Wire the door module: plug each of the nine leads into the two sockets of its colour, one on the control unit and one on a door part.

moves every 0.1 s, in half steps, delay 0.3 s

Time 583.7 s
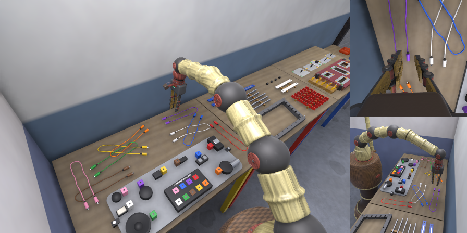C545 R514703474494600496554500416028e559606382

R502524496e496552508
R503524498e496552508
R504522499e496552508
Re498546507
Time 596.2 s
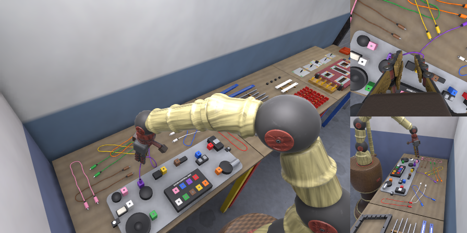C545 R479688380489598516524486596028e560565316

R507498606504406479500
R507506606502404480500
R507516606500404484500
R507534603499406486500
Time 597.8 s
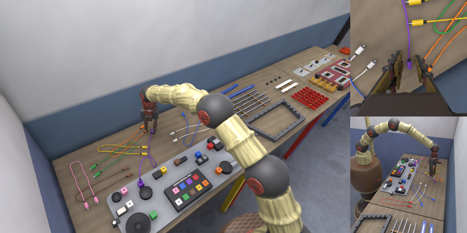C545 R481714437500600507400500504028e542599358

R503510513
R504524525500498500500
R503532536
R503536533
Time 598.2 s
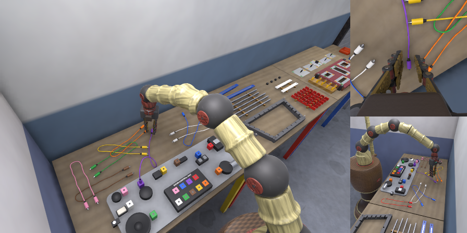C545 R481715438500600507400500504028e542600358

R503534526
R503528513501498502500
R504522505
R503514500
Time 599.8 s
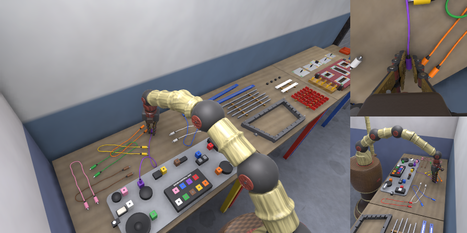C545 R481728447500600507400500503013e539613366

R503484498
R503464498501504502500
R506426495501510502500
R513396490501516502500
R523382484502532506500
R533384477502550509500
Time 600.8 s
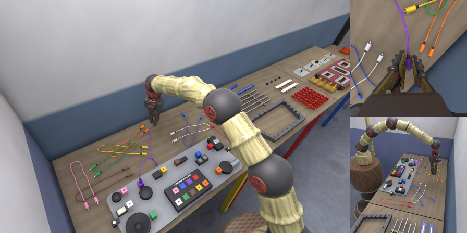C545 R486700443497599510406494533013e547595358

R553480464498590517500
R553490464498590520500
R553498464498590520500
R554504465496590521500
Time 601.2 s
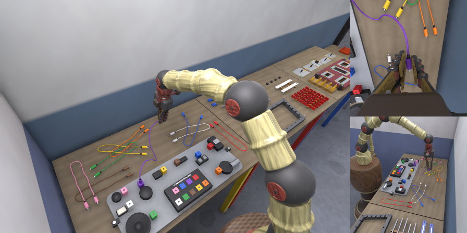C545 R497689436493599513447485583013e557580348

R553516464494590522500
R553534464492590522500
R550556466492586522500
R547576469493578521500
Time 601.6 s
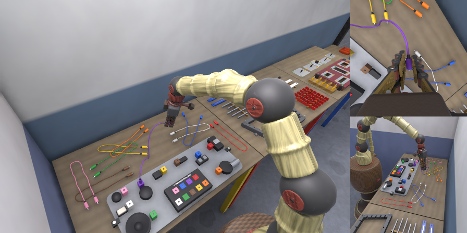C545 R508690428488598518513484598013e566572339

R537594476494562518500
R528600483495544514500
R517584489498526507500
R508556494500512503500
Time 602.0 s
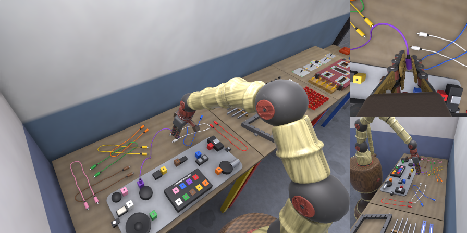C545 R518704421485597521569495572013e571570336

R502524496
hold
R503496498
hold
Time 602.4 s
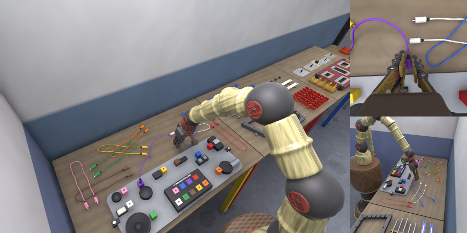C545 R521721420484596522581500559013e568577342

hold
R503502498
R505508496
R508514491
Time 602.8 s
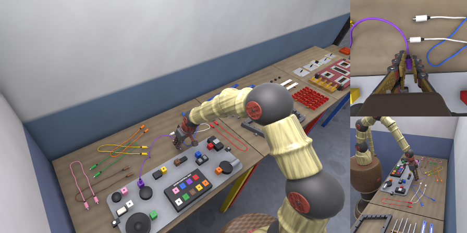C545 R521721419484596522581500559013e568577342

R510516490
R510510487
R512502486
R510492487
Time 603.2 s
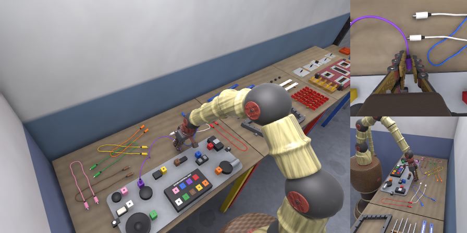C545 R522724418484596522581500559013e568578342

R510486487
R513486485
R515488483
R515492483
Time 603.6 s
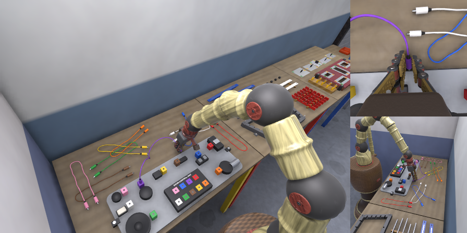C545 R523724417483596523581500559014e569577341

R513494485
R510496487
R508492491500500500493
R505478496
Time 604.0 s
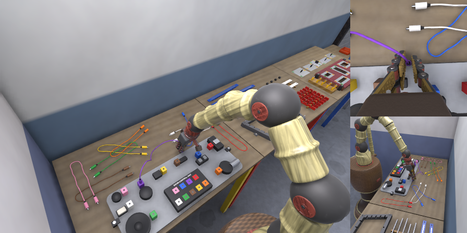C545 R526723413484596523581500559014e570575339

R500456500
R498424504
R498402501
R502388486497498500500
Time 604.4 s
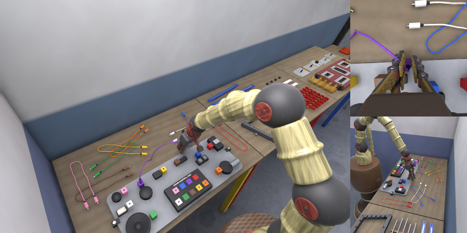C545 R526720412484596523581500559013e572574337

R506390465496496498500
R512404440496496498500
R516422416495494497500
R518450397495492497500
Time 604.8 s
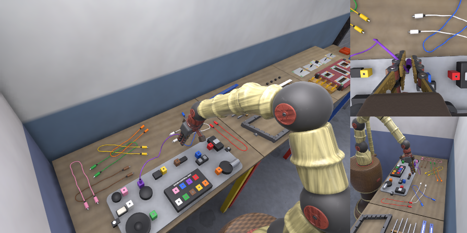C545 R526699411484596522580500560013e577566327

R519474388493492495500
R521502384493492495500
R519522388492492496500
R516546401492492496500
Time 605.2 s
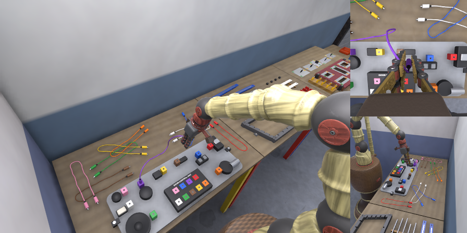C545 R529685392485597519577500564013e586557309

R516564419495492497500
R509564447
R506548472497498500500
R504522489
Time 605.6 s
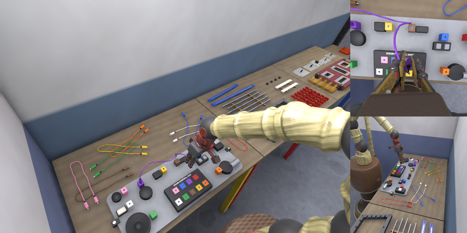C545 R533692370488598514573499568013e591556297

R505506496
hold
R503496498
hold
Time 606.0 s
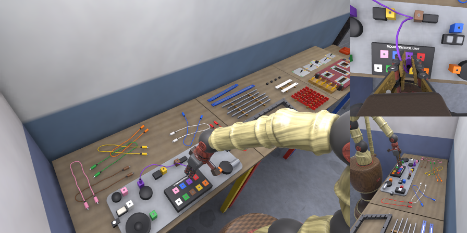C545 R534701364488598513572500569013e589557299

R500500500497500500500
R500504503495500497500
R500510503490500490500
R498514504486500488500
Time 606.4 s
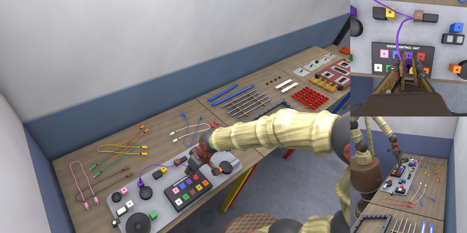C545 R534701364488598513572500569013e589557299

R498516504484500490500
R498516504486500488500
R500516503487500490500
R498518501488500491500
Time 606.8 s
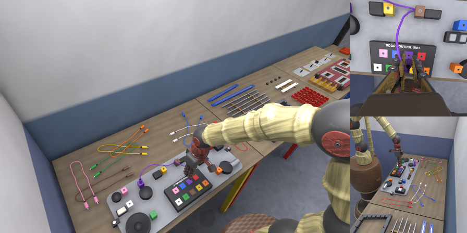C545 R533704365495600504572501569013e584559305

R500520500493500495500
R502520499
R504518499
R504516499
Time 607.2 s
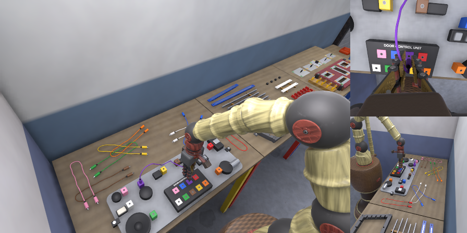C545 R532708366502600494572502569013e577562314

R502516499
R502514499
R503516498
R503520498
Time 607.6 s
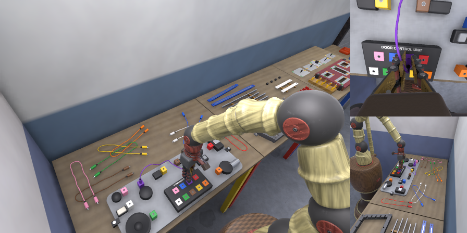C545 R532713366503600494572502569013e575564317

R503522498
R503520498
hold
hold
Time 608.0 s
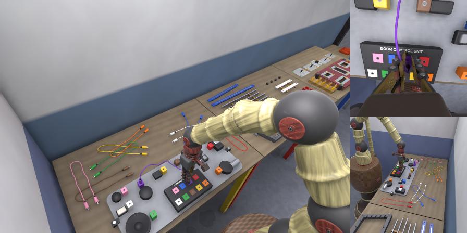C545 R532715366503600494572502569013e573565319

R502508499
R501498502501500502510
R501496502
Re495496509
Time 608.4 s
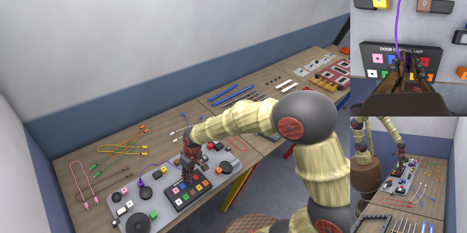C545 R532715366503600494573502569013e573565319

hold
hold
hold
R503496495
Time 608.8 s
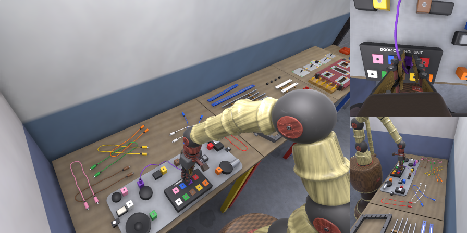C545 R532715367503600494573502569020e573565319

R510496490
R518496484
R529494472
R536484462
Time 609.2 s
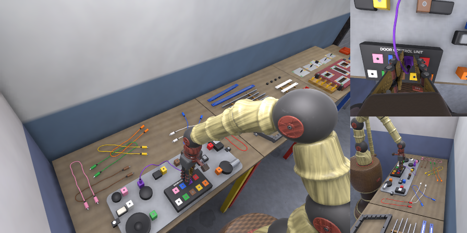C545 R532715366503600495573502569023e573564319

R533454464
R526424475500500500505
R515402496499506498500
R506398521499516498500
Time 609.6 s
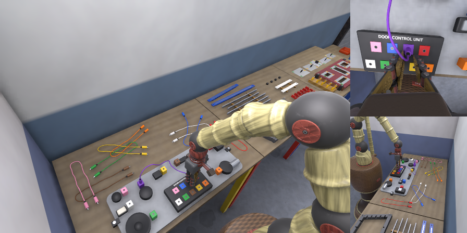C545 R538713360502600495573502569023e577562314

R494418561499534498500
R486444592500550500500
R481468612500560500500
R481480619502564499500
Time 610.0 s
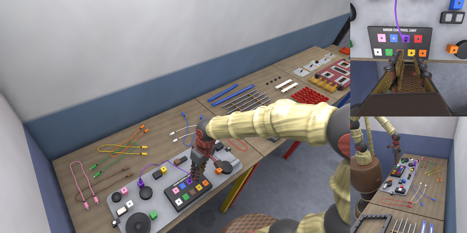C545 R540693361502600495578502562026e588556302

R481490619502566499500
R481492619501566502500
R481496619501566502500
R481500619502566499500
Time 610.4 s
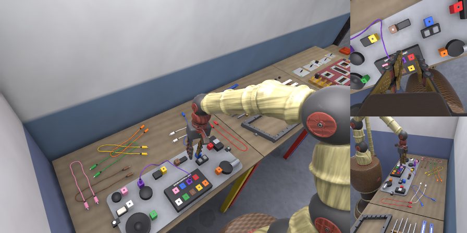C545 R536687385500600494597501522028e583558313

R481512619502566499500
R479524616501564502500
R481542609501560502500
R485560598501554502500
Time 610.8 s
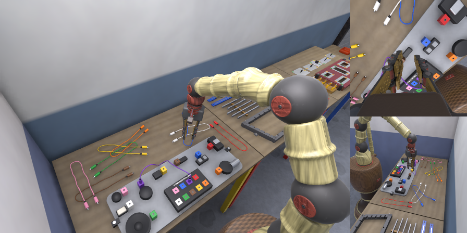C545 R531688411498600494596500473028e576565331

R488578578501542502500
R490586559501532502500
R494576535503520500500
R498554514504510502500
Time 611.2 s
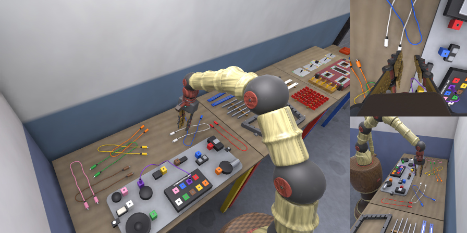C545 R527699434496600494577499436028e570577351

R500524503
hold
hold
R502498499500500500500
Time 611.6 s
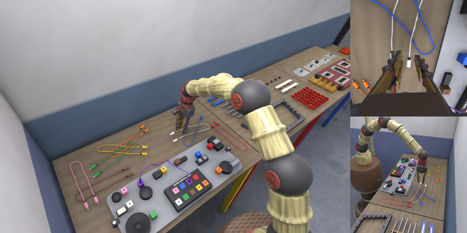C545 R525714440495600495568500426028e566588361

hold
R502500499
R497508492500504500500
R488520484500508500500
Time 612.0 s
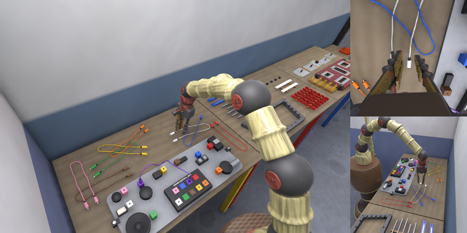C545 R525714440494600495568500426028e566588361

R479536476502512499500
R475546474502516499500
R481544479502512499500
R490536487500506500500
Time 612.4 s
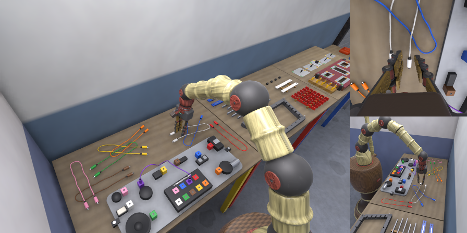C545 R523718438495600496565500424028e565589361

R499524496
R503514500
hold
R505502496
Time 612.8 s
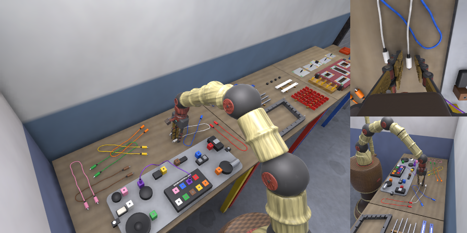C545 R519727434495600496559500419028e561593362

hold
R503502498500500500484
hold
hold
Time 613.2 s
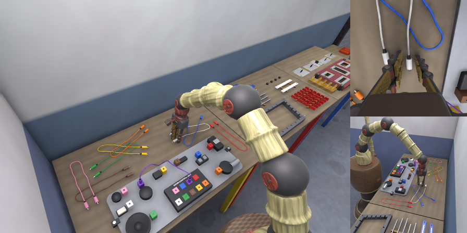C545 R519728435495600497559501419028e561594362

hold
hold
hold
hold
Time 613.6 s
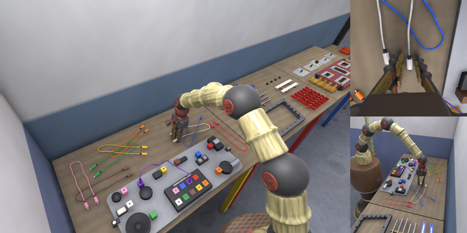C545 R519728435495600498559501419021e561594362

R505500496
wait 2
R506484498498498501500
R509464498500492500500
R514424505504482502500
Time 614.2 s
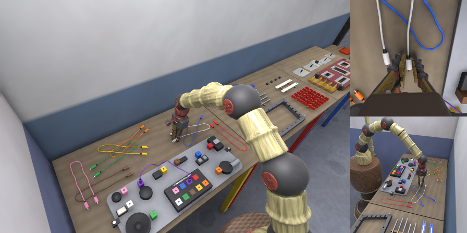C545 R519728435495600497559501419013e561594362

R519394505507472502500
R523376507507466502500
R525374509507464502500
R523372510510462503500
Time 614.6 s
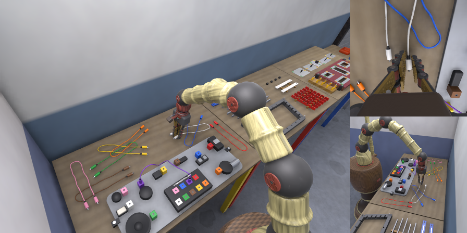C545 R521718436494600499566503425013e563589360

R523372510514462502500
R523372510522462503500
R520370510528462503500
R519370508531464504500
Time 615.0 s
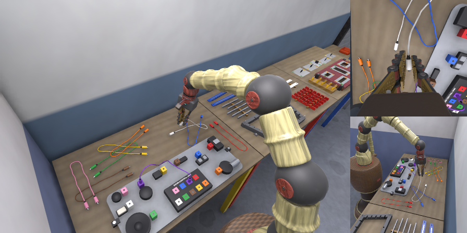C545 R525691438492600504584510447013e570576350

R518370506534464501500
R516372508534464498500
R515370506532466495500
R513370507532466493500
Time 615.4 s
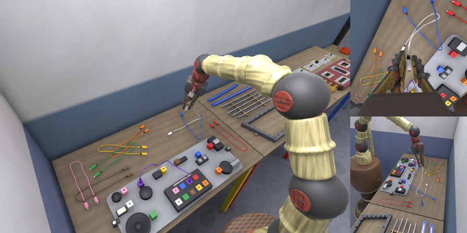C545 R529664440485596523595520475013e579564334

R512370506534466491500
R511372504533468490500
R512370503530470487500
R510370503526470485500
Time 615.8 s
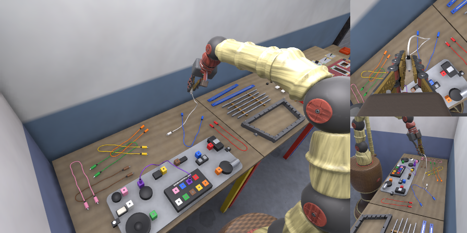C545 R532632442479587544598518510013e587555315

R507372502519470482500
R502372499515470480500
R495378497511470481500
R483398491506474485500
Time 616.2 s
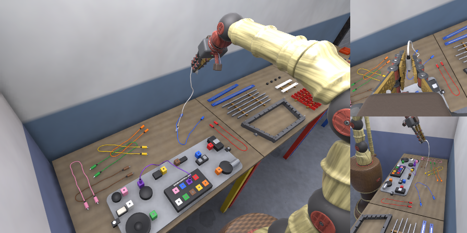C545 R533608443477581554594505532013e590553308

R475422487504480489500
R468452485503486495500
R464472483503492500500
R464490483500496503500
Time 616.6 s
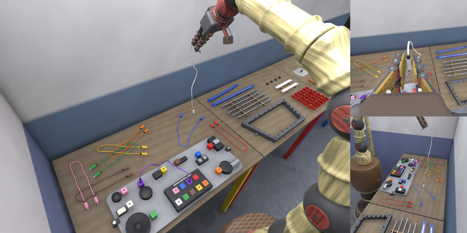C545 R530584442476580555585491551013e590552309

R465496484498498504500
R465504484498498504500
R465508484498498504500
R465514482499498506500
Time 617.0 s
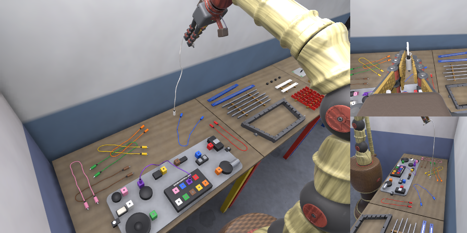C545 R522580438473580554582490556013e588552310

R466524483499498506500
R469546483498498504500
R473570485
R485598487498498501500
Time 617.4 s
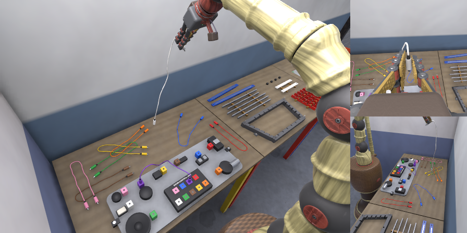C545 R513583435470579553582493557013e586552310

R493614485497498502500
R505620483494500499500
R510620484492500496500
R513624485488500494500
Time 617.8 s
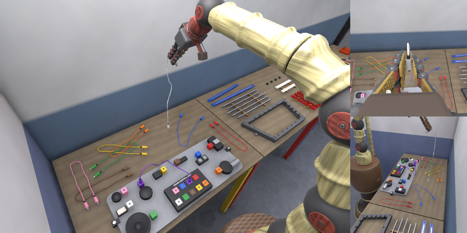C545 R508604432468580551581495558013e587553307

R513624485484500492500
R513622485483500491500
R513622485484500492500
R513622485484500492500
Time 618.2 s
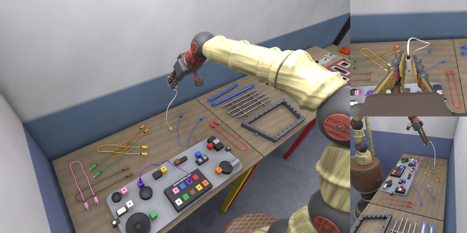C545 R510628429471584546581496558013e586554308

R512624486484498492500
R510622487484498492500
R510624490485500491500
R508624491487500493500
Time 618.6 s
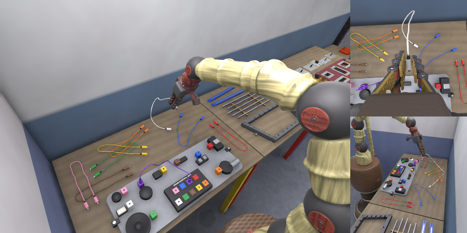C545 R512656426477591535581498559013e581557316

R507622492488500494500
R507620492
R508620491499500498500
R514618482
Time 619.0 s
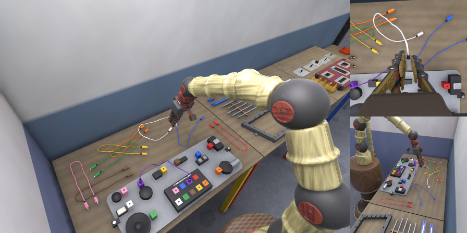C545 R513684424483595524581500559013e575564327

R519610475
R520582474
R518552478
R511522489
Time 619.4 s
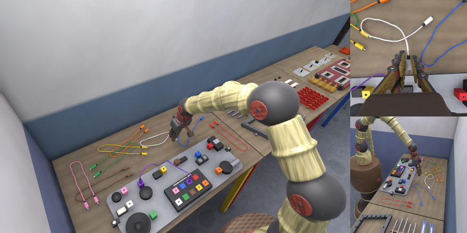C545 R515714421484596522581500559013e567575339

hold
hold
hold
R502496499
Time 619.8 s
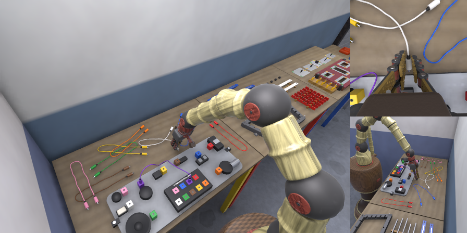C545 R518721418484596523581500559013e567577341

hold
R503502498
R505508493
R508514491
R509516488
R510510487
